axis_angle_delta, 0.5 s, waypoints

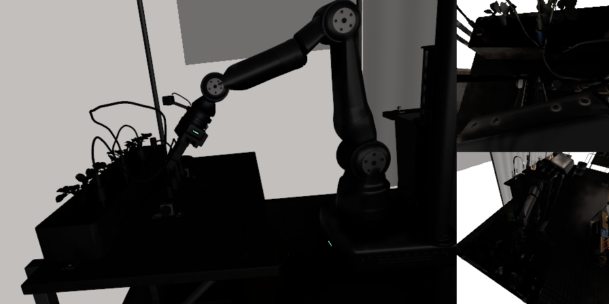R 577 96 117, 60 18 -78, 32 -95 3, 11. Base. Camera 379 865 348, 6 -96 -27, -99 -3 -11

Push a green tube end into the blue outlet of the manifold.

position: 0.6 0.4 -0.8; rotation: 0.95 0.27 -0.16 1.9; gripper: 0.0
base: 0.0 0.0 0.0
